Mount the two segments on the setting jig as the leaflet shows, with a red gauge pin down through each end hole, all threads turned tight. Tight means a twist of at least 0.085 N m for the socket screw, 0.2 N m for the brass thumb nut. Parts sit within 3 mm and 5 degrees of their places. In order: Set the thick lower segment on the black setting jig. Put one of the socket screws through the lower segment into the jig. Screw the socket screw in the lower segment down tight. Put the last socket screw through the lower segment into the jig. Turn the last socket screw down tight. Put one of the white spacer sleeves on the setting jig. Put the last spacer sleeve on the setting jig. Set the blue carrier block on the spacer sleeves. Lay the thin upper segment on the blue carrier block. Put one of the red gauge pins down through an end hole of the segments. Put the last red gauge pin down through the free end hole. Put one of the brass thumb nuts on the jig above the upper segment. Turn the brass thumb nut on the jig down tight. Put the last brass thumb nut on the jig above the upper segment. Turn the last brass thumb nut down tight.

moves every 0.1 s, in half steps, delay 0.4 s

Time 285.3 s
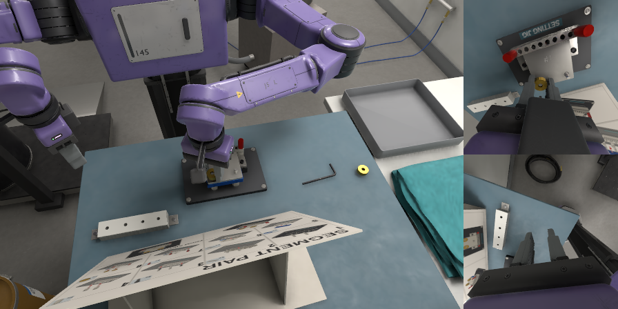C554 R412630339500600500436500577030e336578373 L484646337500600500580500440026e552602384

L500500498500544502510
L500500498500466500508e500496500
L500500498500406500500
L498500500500366500500
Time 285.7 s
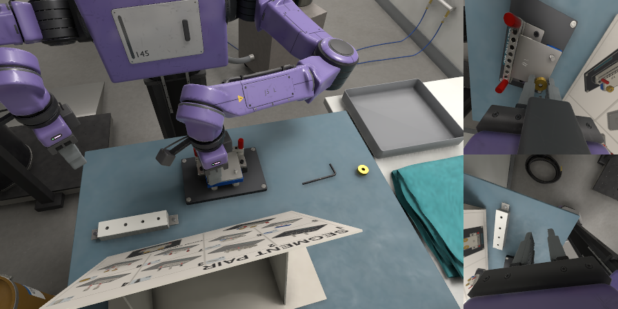C554 R412630339500600500436500577030e336579373 L484646337501600500511500401026e551609384

L500500502498354500500e512450502
L500500502498350500500
L500500502500350500500e506456501
L500498500500350500500
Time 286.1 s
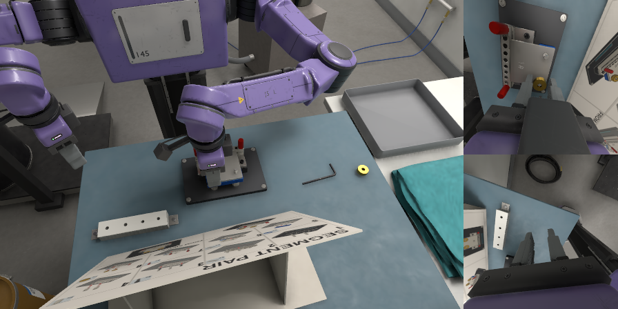C554 R412630339500600500436500577030e336578373 L484646337501600500538500407034e552606384

L500498500500350500500e500454502
L500500500500350500500
L500500500500350500500e498458502
L500498500500352500500
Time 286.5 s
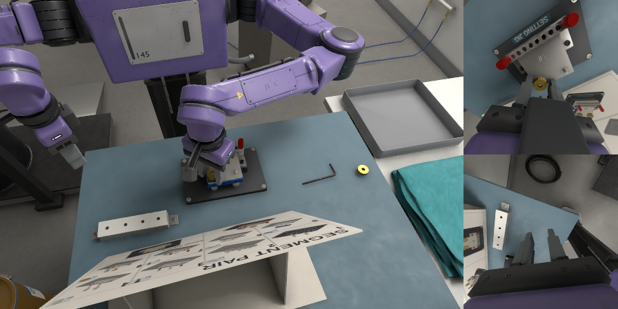C554 R412629339500600500436500577030e336579373 L484646337500600500598500482034e553597385

L500498500500352500500e494454503
L500500500500352500500e495454505
L500500500500350500500
L500500500500350500500e491454506
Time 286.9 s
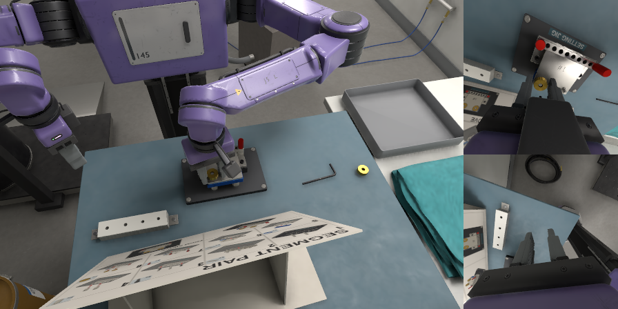C554 R412629339500600500436500577030e336579373 L484646337500600500582500557034e553589385

L500500500500350500500
L500500500500350500500e485456505
L500498500500350500500
L500498502500350500500e481452507
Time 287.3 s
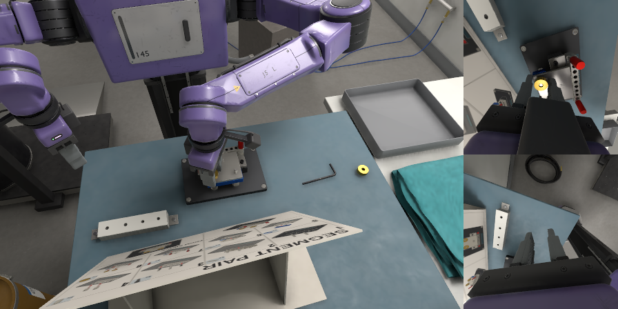C554 R412630339500600500436500577030e336579373 L484646337500600500507500600034e551580386

L500498502500352500500
L500500502500352500500e473450509
L500500500500350500500
L500500500500350500500e465448510
